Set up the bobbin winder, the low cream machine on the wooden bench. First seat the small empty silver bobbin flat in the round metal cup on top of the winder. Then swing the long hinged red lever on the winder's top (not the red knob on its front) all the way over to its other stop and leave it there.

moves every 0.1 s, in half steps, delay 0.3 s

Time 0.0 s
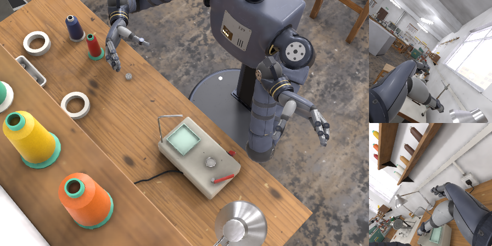C566 R455789438568503427428489432096t515488623i521606624m504606625r487607622l472604602e443853541 L569759355480504402407529521096t515512623i521394624m504394625r487393622l472396602e557839378

hold
Rm500498500
Ri498500500m500481499r500489501l500498501
Ri496500500m500456485r500458494l502476507
Ri495500500m502445462r502437467l506446496
Rm502460457r503450448l507439468
Ri498500500m502483470l505462455
R500500500m501496487l501489465 L500500500
Rm500499494l500500486
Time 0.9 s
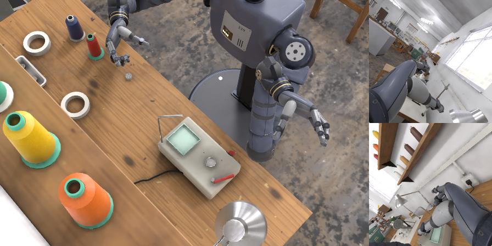C566 R455789438568503427428489432076t515488623i517605624m505552599r488550602l476562605e443853541 L569759355480504402407529521096t515512623i521394624m504394625r487393622l472396602e557839378

Rt500501500i500499500m500500495r500501495l500501494
R499504504504504501500t500509501i500491501
R497512511509508502500t500513501i500488501
R495520520515514502500t500515501i500485501
R491528526521520502500t500513500i500486500
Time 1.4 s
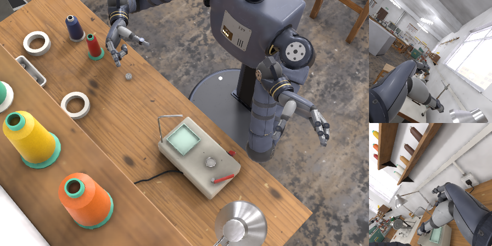C566 R455789438568504427428489432070t515489623i515604624m506544575r490540568l478538561e443853541 L569759355480504402407529521096t515512623i521394624m504394625r487393622l472396602e557839378

R488532524525522501500t500513500i500487500
R487534520528524502500t500514500i500488500
R485534519526524503500t500512500i500488500
R482534518526522503500t500510500i500495500
R482534516528522502500t500503500i500495500
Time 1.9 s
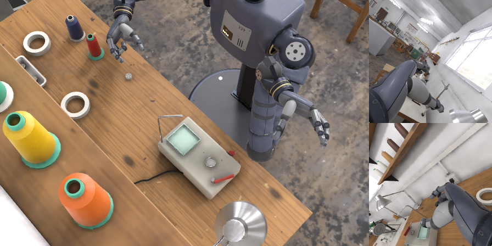C566 R452796443555519419417500444037t515511624i516581625m506544574r490540566l478539560e442848550 L569759355480504402407529521096t515512623i521394624m504394625r487393622l472396602e557840378

R482534516528524502500t500502500
R481534514526524503500t500499500i500499500
R481536512526522503500t500509498i500491498m500500499r500500498l500501498
R481536512526522503500t500502500i499499500m500500501r500500499l500501500
R481536512525524501500t500507499i500493499m500500499l501500499
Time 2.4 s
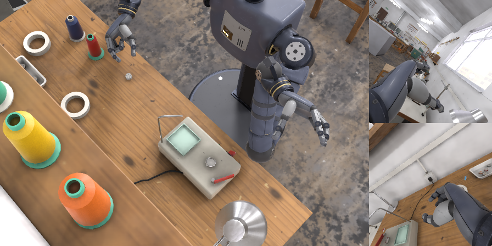C566 R446807448535541416407509465021t515521624i516571625m506544574r490540566l478539560e440839556 L569759355480504402407529521096t515512623i521394624m504394625r487393622l472396602e557840378

R482538511525524501500t500498501i500503501m500500501r500500501l501500501
R486538510526522503500
R486538510528522502500
R489538512528524502500t500498500
R493540510526524503500e486484465
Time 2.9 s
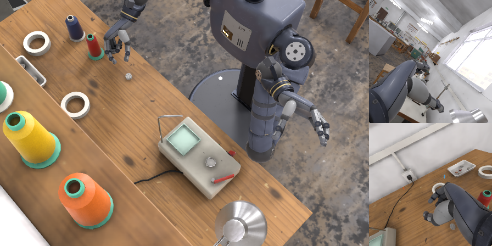C566 R440818451516561423401513490015t515526624i516568625m506543574r490540566l479539559e436834553 L569759355480504402407529521096t515512623i521394624m504394625r487393622l472396602e557839378

R495542512526524503500e485476471
R498542513528524502500e484476467
R504542513527522500500e484466467
R508542512525520501500e483438476
R512540511523520502500e479410483
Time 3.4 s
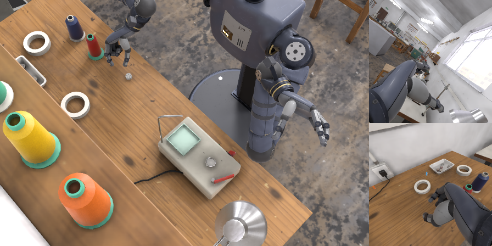C566 R437830455498579439402510515019t515523624i516570625m506543575r490540566l479539560e432830544 L569759355480504402407529521096t515512623i521394624m504394625r487393622l472396602e557839378

R513538515521520502500e485404475
R515538516520518503500e488418474
R519538515516512499500e496440470 Le502500501
R521536515510506499500e498466480
R518528513e500486492
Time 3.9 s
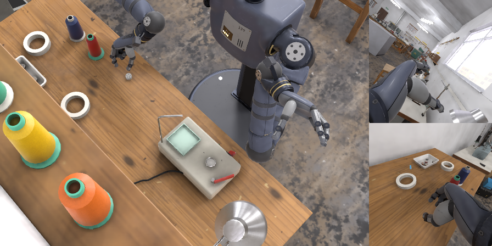C566 R439842459486590459407502536019t515523624i516570625m506543575r490540566l479539560e428812537 L569759355480504402407529521096t515512623i521394624m504394625r487393622l472396602e557840377

R510512507e500490500
Re500498500
hold
hold
R501518510e499498513
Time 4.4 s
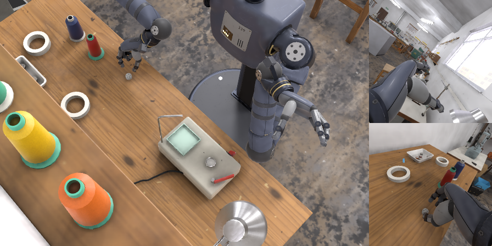C566 R443849463484592465408500540019t515523624i516570625m506543575r490540566l479539560e427803533 L569759355480504402407529521096t515512623i521394624m504394625r487393622l472396602e557840377

R499534519e503494516
R498546515e501496510
R497550503e499496498
R494546493
R495534489
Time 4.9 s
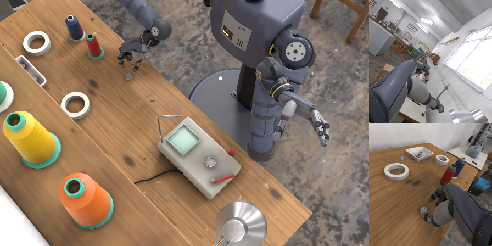C566 R443853465485592465408500540019t515523624i516570625m506543575r490540566l479539560e427802535 L568759355479504402407529521096t515512623i521394624m504394625r487393622l472396602e558839378

R497526490
R498518494
R498508499
hold
R500500500
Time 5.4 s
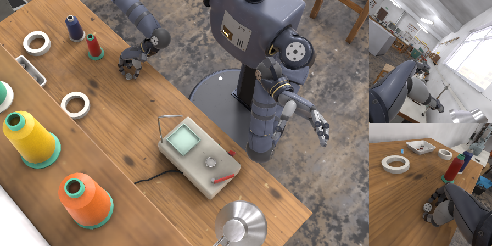C566 R442864463485592465408500539019t515523624i516570625m506543575r490540566l479539560e427805533 L569759355480504402407529521096t515512623i521394624m504394625r487393622l472396602e557839378

hold
Rt500504500i499496500 L499500498t500496501i500504501m500504500r500504500l500503502
Rt500505500i499495500 L498508486500504494500m500505500r500505500e496520514
Rt500505500i500495500 L497518470503510489500t500496501i500506501m500505500r500505500l500503502e496538522
Rt500504500i501494500 L496530457503514482500t500494500i500506500m500505500r500505500l500504502e517548522
Rt500504500i501494500 L494536450504516478500t500494500i500505500m500505500r500505500e542552515
Rt500500499i500498500 L496538451505518476500t500495500i500504500m500505500r500505500l500503501
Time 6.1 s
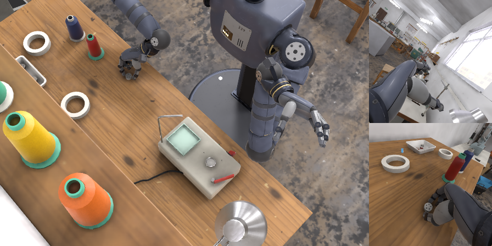C566 R441864463485592465408500539014t515526624i515567626m506543574r490540566l479539560e427805533 L568760354478505402408531522096t515509624i521398625m504397625r488397622l472398604e557841379

Rt500506499i500494498m500500499r500500499l500500499 L496538456505518476500t500495500i500505500m500505500r500505500
R500500500t501510497i501490496m500500497r500500497l500500497 L495538462505518476500t500494500m500505500r500505500
Rt501507499i501494498 L495538468505518476500i500504500m500505500r500505500l501506503
Ri501495499m500500497r500500497l500500497 L496538472504518476500t500495500i500505500m500505500r500505500l501514504
R499496498m500500497r500500497l500500498 L497536476504518476500t500495500m500505500r500505500
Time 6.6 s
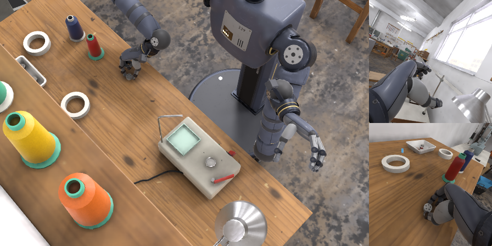C566 R441864463485592465408500539010t515528624i515563626m506543574r490540566l479539560e427805533 L566770341465515407420547538081t515501624i521406626m504405625r488404622l472403606e567854383

R500480492m500500497r500500497l500501498 L498536480505520476500t500495500i500505500m500505500r500505500l500507501
R502462485e500466485 L497538484505520476500t500495500i500505500m500505500r500505500l500503500
R505438476500498500500m500500497r500501498l500501498e504438476 L499538488505518476500t500495500i500505500m500505500r500505500l500503500
R511418468500494500500e509416474 L499536490505518476500t500495500i500505500m500505500r500505500l500503500
R524412466500486500500e517404479 L498536494506518477500t500496500i500505500m500505500r500505500l500503500
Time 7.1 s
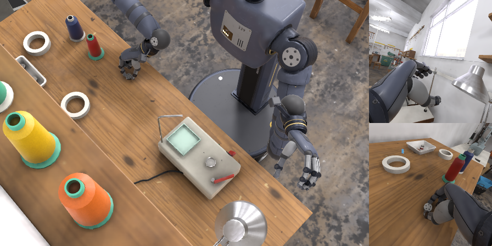C566 R441863462485592465408500539010t515529624i516563626m506544570r490540561l479540555e427804532 L565780334454529416442562553065t515493624i521413625m504413625r488412621l473417610e580863387

R539414468500478500500m500500498r499501499e520418482 L499538498506518477500t500496500i500505500m500505500r500505500l500503500
R557422467500476500500e517440472 L498536501505518476500t500496500i500505500m500505500r500505500l500503500
R572436467500474500500e522438462 L497536503505518476500t500496500i500505500m500505500r500505500l500503500
R584456467500474500500i501493498l500500499e529434450 L497536503505520476500t500496500i500505500m500505500r500505500l500503500
R593472469500474500500i500494498r500501499e530448437 L497536503505520476500t500496500i500505500m500505500r500505500l500503500
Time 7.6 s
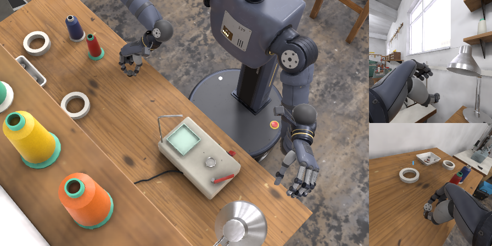C566 R447842454488592463405500530010t515529624i516563626m506544566r490541559l478541553e430783526 L564792332449544427468569565050t515486624i521422625m504421625r488420622l473421610e593867391

R598484472500474500500e530466429 L497536505505518476500t500496500i500505500m500505500r500505500l500503500
R598494472499474498500e532476424 L496536507505518476500t500496500i500505500m500505500r500505500l500504500
R596500464501474498500i501494498e537480419 L495536510505518476500t500496500i500506500m500505500r500505500l500504500
R592500453499474498500t500508498i501492498m500501499 L495536510505520476500t500496500i500505500m500505500r500505500l500504500
R585500440500474500500t500507498i501494498 L496536507505520476500t500496500i500506500m500505500r500505500l500505500
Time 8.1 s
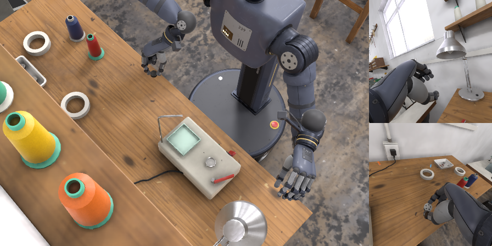C566 R471830445497592462400499506010t515529624i515563625m507544565r490543558l478541552e438768511 L563802334449560438497570571036t515480624i521429626m504428625r488428622l473426610e604868395

R574500431500472500500t500508498i501492498r500500499l501501499 L494536508505518476500t500496500i500506500m500505500r500505500l500505500
R560502420499470498500t501509497i501491497m500500499 L492534509506518477500t499496500i500506500m500505500r500505500l500506500
R547502410499470498500t501511497i502489497r500500498l500501499 L490534509506518477500t499495500i500506500m500505500r500505500l500506500
R532504401499470498500t501512497i502488497m500500499 L490534507505518476500t500495500m500505500r500505500l500506500
R523506398498470501500t501513496i502487496e508534462 L489534505505520476500t500495500m500504500r500504500
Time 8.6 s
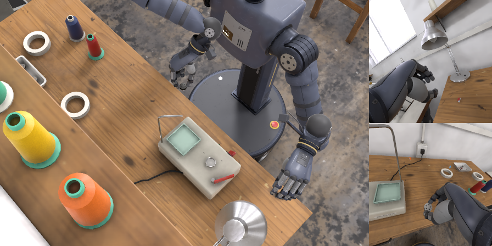C566 R496830431507593463402499481010t515529624i515563625m507545564r490543558l478541552e449765488 L562813336455575451526564573022t516474624i521438626m504436625r488436622l472433610e612867397

R516506396498470501500 L487534506505520476500t500495500
R511508395498472499500r500501500 L487534504505518476500t500495500
R512512397498472499500 L484532501504518476500t500498500m500501500
R515518400498472501500 L483532499504518478500t500495498i500503498m500502499
R518522412498482501500e523554456 L479534493504512484500t500498500i500499500m499500500
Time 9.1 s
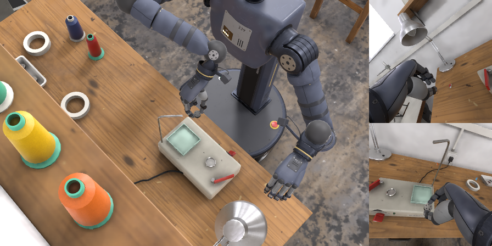C566 R506832404517593467411500454009t515530624i515563625m507545563r490543556l478542551e454772476 L559823339466586462552551568009t515467624i521444626m504443625r488443622l472440610e619864397

R518524426498492501500e522570454 L476536490502506493500i500499500m500499500
R516526446e521566463 L478530490i500498501
R513524465e519542474 L483522492
R508514483t502511497i502489497m500500499 L491510496
Rt501509498i501491497
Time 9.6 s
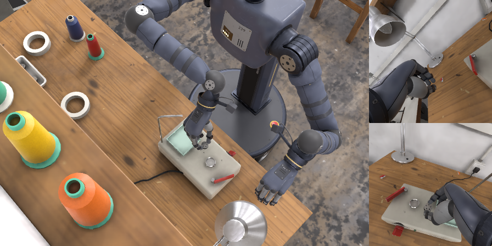C566 R512837379524593471422501437009t515530624i515563625m507545563r490543556l478542551e461785464 L554833338477592469568538562004t515463624i521444625m504444625r488443622l472441610e621861395

Rt501505499i501495499
Rm500500501r500499500
Rm500500502r500499501l501499501
hold
R503500497
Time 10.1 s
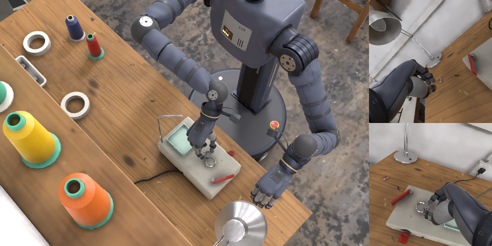C566 R514840374524593470422500437010t515529624i515563625m507545562r490543556l478542551e464790460 L552836337476592469568538562004t515463624i521444626m504443625r488443622l472441610e621862396

R507500490
R511504482
R513508482e515518487
R509512487e509528489
R502512493e504528493
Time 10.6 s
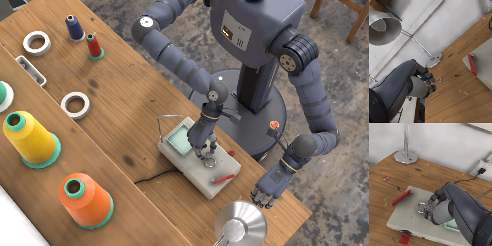C566 R514840372524592470422500437010t515529624i516563626m507545564r490542557l478541552e466791459 L552836337476592469568538562004t515463624i521444626m504443625r488443622l472441610e621862396

R501512498
R500512500
R500510500
R500508500
R501506502
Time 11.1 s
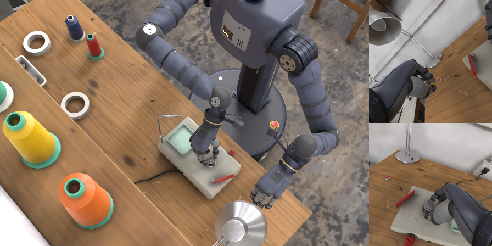C566 R516844370524592470422500437010t515529624i516563626m507545564r490542557l478541552e467797457 L552836337476592469568538562004t515463624i521444626m504443625r488443622l472441610e621862396

R501502502
hold
hold
hold
Rt500503499i500497499
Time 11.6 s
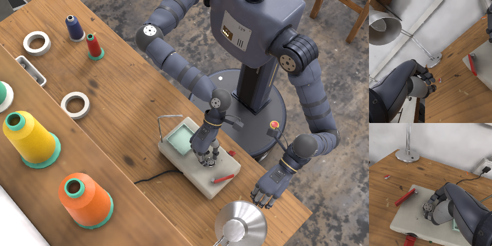C566 R516845370524592470422500437010t515529624i516563626m507545564r490542557l478541552e467797457 L552836337476592469568538562004t515463624i521444626m504443625r488443622l472441610e621862396

Rt500501500i500500501
Rt500498500i500502500
Rt500497500i500503500
Rt500496500i500504499
Rt500498500i500503500
